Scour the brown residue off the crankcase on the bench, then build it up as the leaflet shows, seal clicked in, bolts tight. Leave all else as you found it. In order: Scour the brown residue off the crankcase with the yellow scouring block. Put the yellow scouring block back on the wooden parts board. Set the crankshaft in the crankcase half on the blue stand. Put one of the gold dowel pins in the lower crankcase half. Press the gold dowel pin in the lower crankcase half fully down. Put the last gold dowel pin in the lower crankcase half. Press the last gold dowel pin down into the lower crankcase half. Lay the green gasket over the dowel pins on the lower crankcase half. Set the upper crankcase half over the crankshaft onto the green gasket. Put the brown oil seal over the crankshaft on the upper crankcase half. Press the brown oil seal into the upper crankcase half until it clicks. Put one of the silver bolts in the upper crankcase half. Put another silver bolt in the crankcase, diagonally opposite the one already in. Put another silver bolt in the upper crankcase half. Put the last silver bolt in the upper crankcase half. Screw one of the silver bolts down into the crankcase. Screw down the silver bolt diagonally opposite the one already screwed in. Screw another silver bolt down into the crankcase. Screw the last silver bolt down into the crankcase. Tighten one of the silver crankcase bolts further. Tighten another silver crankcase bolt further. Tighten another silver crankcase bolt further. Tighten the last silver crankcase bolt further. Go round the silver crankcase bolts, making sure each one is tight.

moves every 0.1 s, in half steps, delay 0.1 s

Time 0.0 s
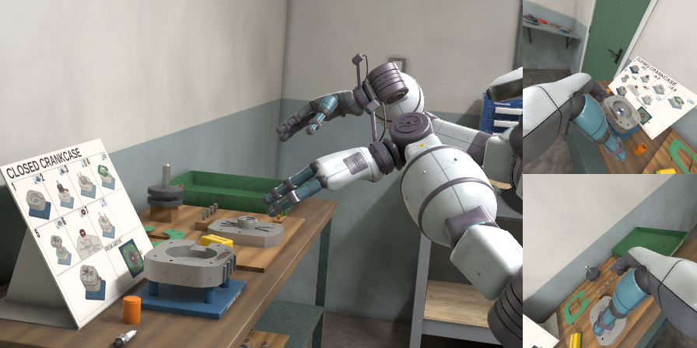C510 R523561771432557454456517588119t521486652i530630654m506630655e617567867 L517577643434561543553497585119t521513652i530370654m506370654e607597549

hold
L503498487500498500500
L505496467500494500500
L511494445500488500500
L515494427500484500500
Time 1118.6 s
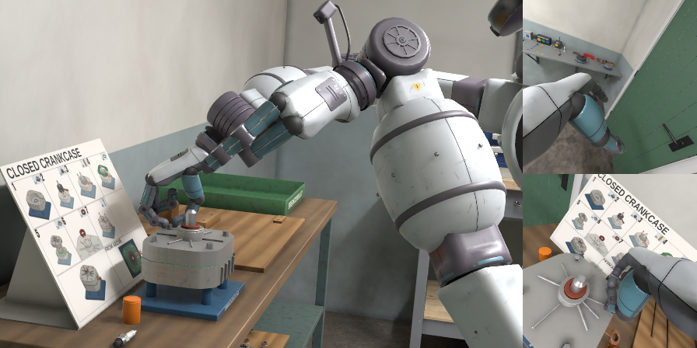C510 R458600655499600499400499491000t523545633i529569636m509556578e554526749 L490537503422561513514496599068t521502653i521382655m509446593e584596475

Rt508517492
R500506496501506497500
R501506497501522497500e486494483
R501506497500530500500
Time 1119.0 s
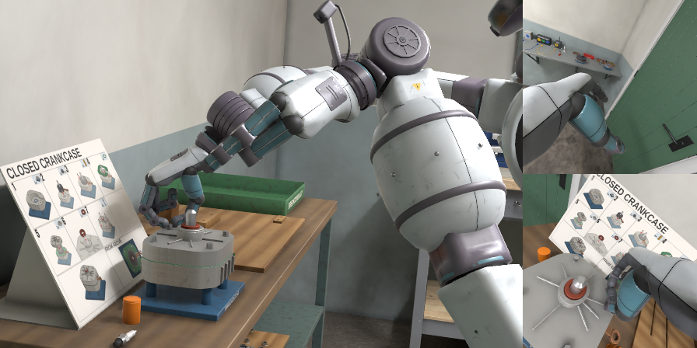C510 R458600655500600499400500494000t524545633i529569636m509556578e554526749 L490537503422561513514496599068t521502653i521382655m509446593e584596475

hold
R500506496502506499500
hold
hold
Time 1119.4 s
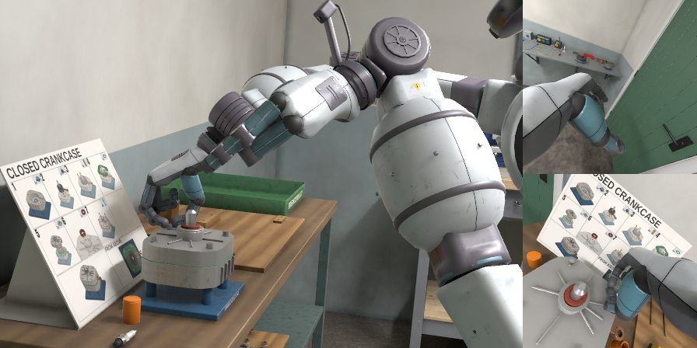C510 R458600655500600500400500506000t524545633i529569636m509556578e552526747 L490537503421561513514496599068t521502653i521382655m509446593e584596474

hold
R500506496500516500500
R500506496500530500500
R499506494500526500500
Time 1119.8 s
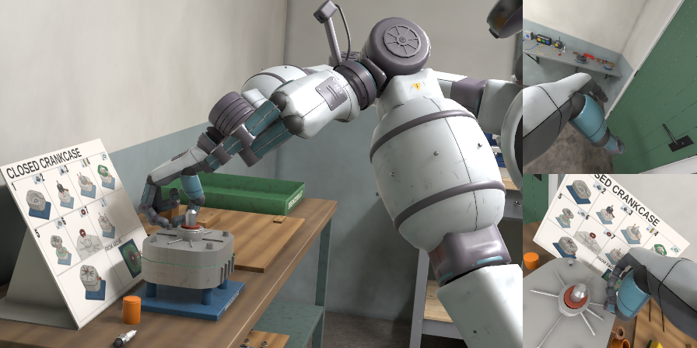C510 R458600656500600499401500513000t524545633i529569636m509556578e552526746 L490537503422561513514496599068t521502653i521382655m509446593e584596474

hold
hold
hold
R497502499500500500500
hold
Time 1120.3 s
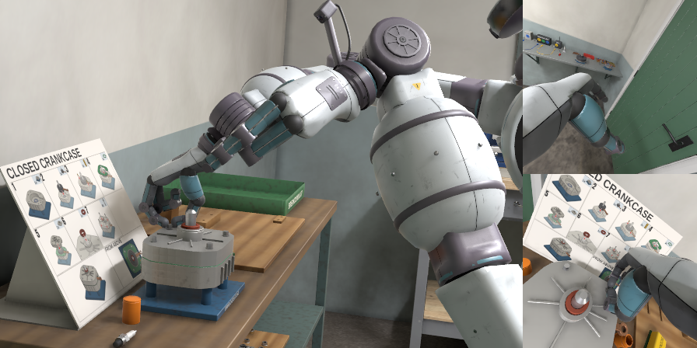C510 R459600656499600499402499521000t524545633i529569636m509556578e550526744 L490537504421561513514496599068t521502653i521382655m509446593e584596474

hold
hold
R500500500
Rt508517491
hold
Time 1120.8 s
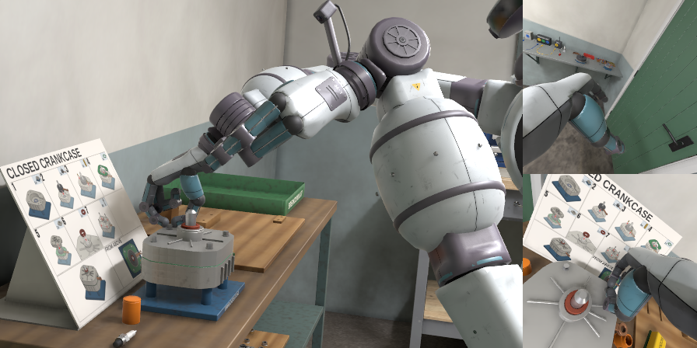C510 R459599656499600499402499521000t525545633i529568636m509556578e550526745 L490537503422561513514496599068t521502653i521382655m509446593e584596474

R499502498
hold
hold
R500500500
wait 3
Rt504513494i501488493
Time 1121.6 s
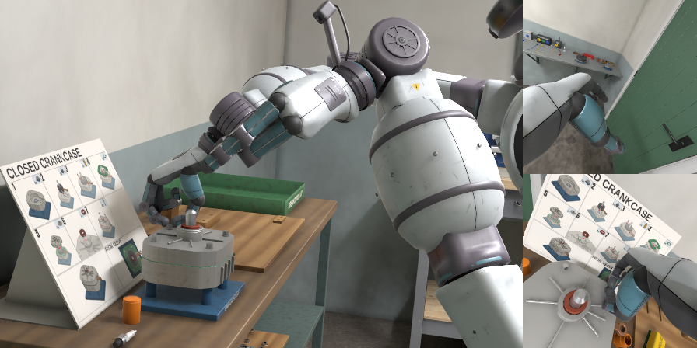C510 R459599656499600499402499521000t527545633i529568635m509556578e551526745 L490537503422561513514496599068t521502653i521382655m509446593e584596474

Rt501504498i500497498
Rt500499500i499500500
Ri499501500
R499502498t500498500i500501500
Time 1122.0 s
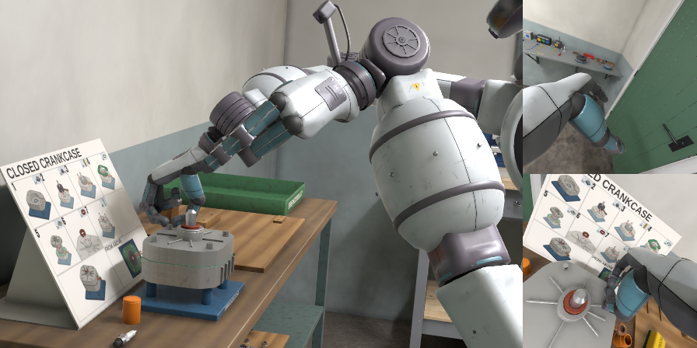C510 R459599656499600499402499521000t527545633i529569636m509556578e551526745 L490537503422561513514496599068t521502653i521382655m509446593e584596474

Rt500498500i500502500
Rt500496500i500504500
Rt499492501i499510500m500499505
Rt499493500i498509500m500498509
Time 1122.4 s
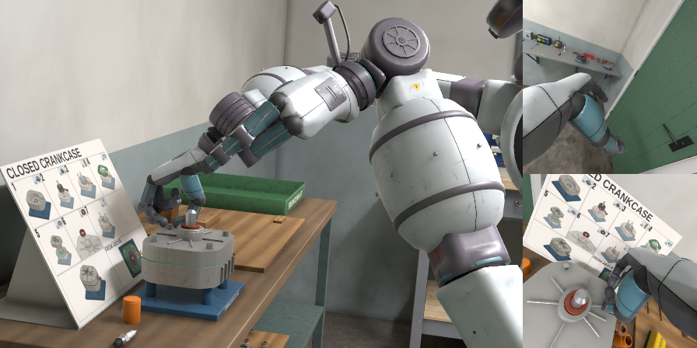C510 R459599656499600499402499521002t527541633i529572636m509556578e551526745 L490537503422561513514496599068t521502653i521382655m509446593e584596474

Rt498497500i497506500m500498509
Rm500500508
Rm500501506
hold
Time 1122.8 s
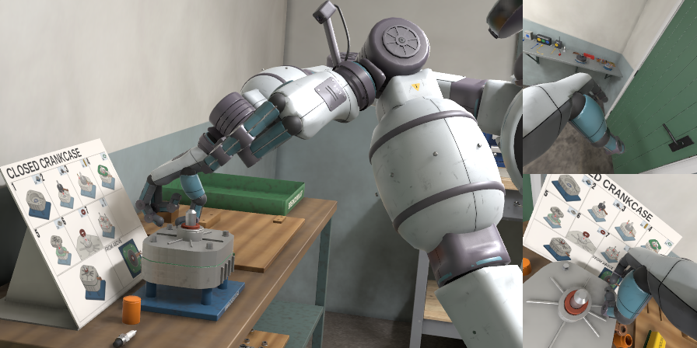C510 R459599656499600499402499521010t525537633i527580636m509554589e551526745 L490537503422561513514496599068t521502653i521382655m509446593e584596474

R500502496
R498504492502500499500
R498504492m500500501
hold
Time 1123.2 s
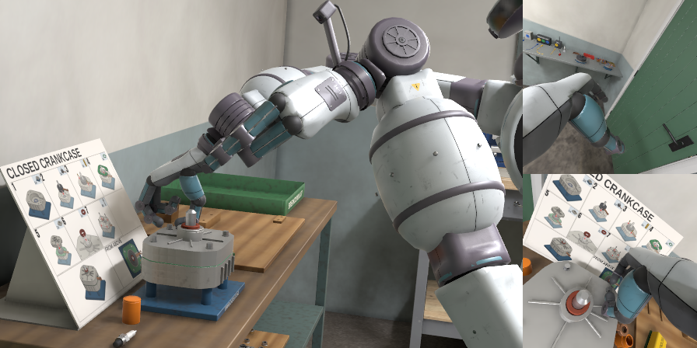C510 R458600655500600500402500521010t525537633i526580636m509554592e550526744 L490537503422561513514496599068t521502653i521382655m509446593e584596474

hold
hold
R501500502
R499498503499494498500
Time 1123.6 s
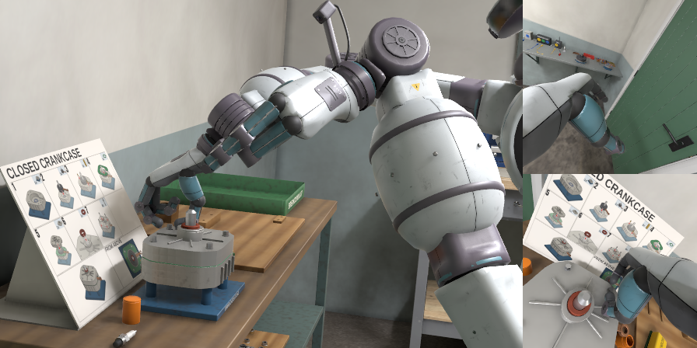C510 R458600655500600500402500521010t525537633i526580636m509554593e550526743 L490537503422561513514496599068t521502653i521382655m509446593e584596474

R498498501499462498500
R497500499499428498500e530490538
R498502501498416501500e533484539
R498498501497420502500
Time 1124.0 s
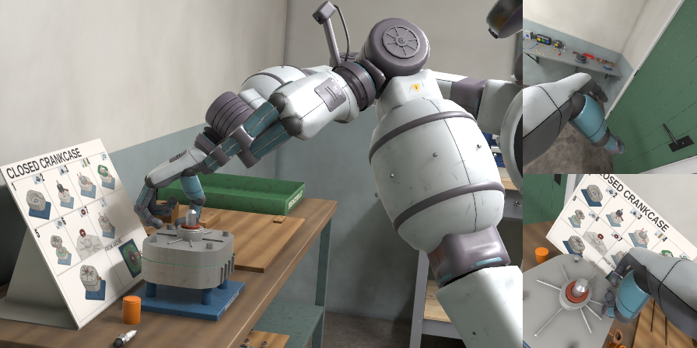C510 R458600655501600501401501489010t525537633i526580635m509554593e552526747 L490537503422561513514496599068t521502653i521382655m509446593e584596475

R498500501498428501500
R497500499497432499500
R496498497497434499500
R497500499497434499500
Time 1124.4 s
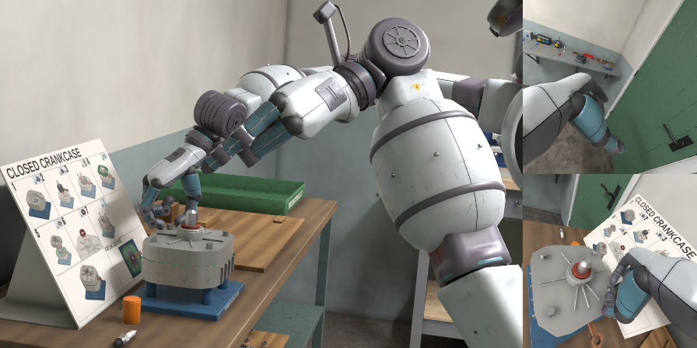C510 R458600654501600501418501442010t525537633i526580636m509554593e556527751 L490537503422561513514496599068t521502653i521382655m509446593e584596475

R497500499498432501500e492572493
R499500498498428501500e485606481
R498502497497426499500e477624463
R498500497499418498500e466620434
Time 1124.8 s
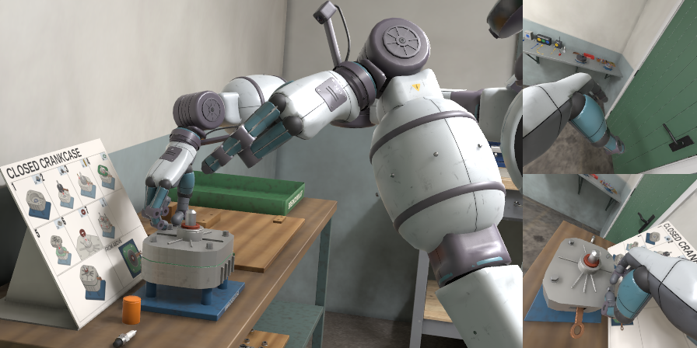C510 R458600654500600500455500411010t525537633i526580636m509554593e554540750 L490537503422561513514496599068t521502653i521382655m509446593e584596475

R499502498499412498500
R501502497499442498500
R499500498502484499500
R503502501
